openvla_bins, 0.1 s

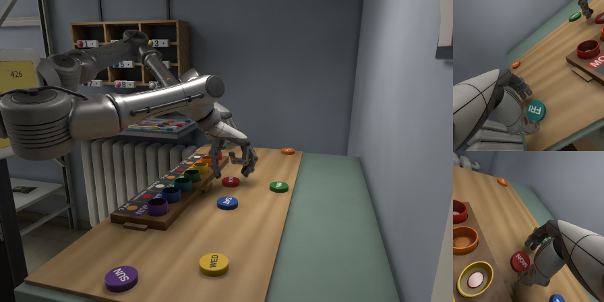R 13 55 891, 0 96 28, 96 -7 26, 58, tips 13 13 134, 26 88 135, 7 88 135, -11 43 71. L -26 -44 1231, 0 96 28, -96 -8 27, 58, tips 13 -14 134, 26 -88 135, 7 -88 135, -10 -44 71. Base. Camera 1208, 0 -96 -28

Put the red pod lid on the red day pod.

128 133 130 128 128 128 143 128 128 128 128 128 128 128 128 128 128 128 128 128 128 128 128 128 128 144 128 128 128 128 128 128 128 128 128 128 128 128 128 128 128
